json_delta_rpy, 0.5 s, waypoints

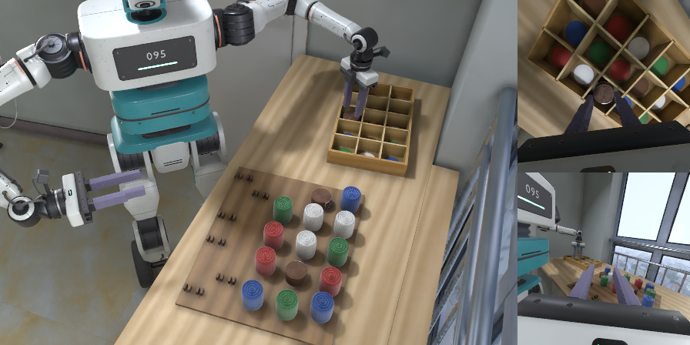R 398 -115 1040, -3 100 0, 100 3 0, 44. L 110 612 859, 0 0 -100, 97 24 0, 49. Base. Camera 1249 -84 1935, -65 21 -73, 31 95 0

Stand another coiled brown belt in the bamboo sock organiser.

{"right": {"position": {"x": 0.4, "y": 0.5, "z": -0.3}, "rotation": {"roll": 0.0, "pitch": 0.0, "yaw": -0.2}}, "left": {"position": {"x": 4.4, "y": -2.9, "z": 22.8}, "rotation": {"roll": -0.2, "pitch": 0.0, "yaw": -0.1}, "grip": 0.52}}
